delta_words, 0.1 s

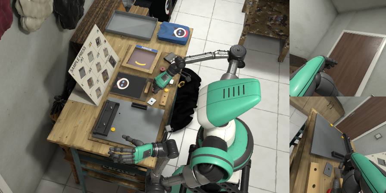R 138 1553 1278, -24 97 9, -71 -11 -70, 19, tips 16 23 106, 17 70 107, 6 44 75, -10 40 66, -21 39 60. L -63 1183 697, -92 9 38, 38 44 81, 96, tips 15 12 123, 21 -106 124, 4 -106 125, -13 -107 122, -28 -104 102. Base. Camera 1640, 3 78 62, 100 -4 0

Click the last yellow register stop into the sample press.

R right 34 down 2 away 34 tipnear 4 cw 4 tipright 8 open 1t500499500i500500500m500500500r500500500l500500500 L right 0 tipaway 0 B500500500
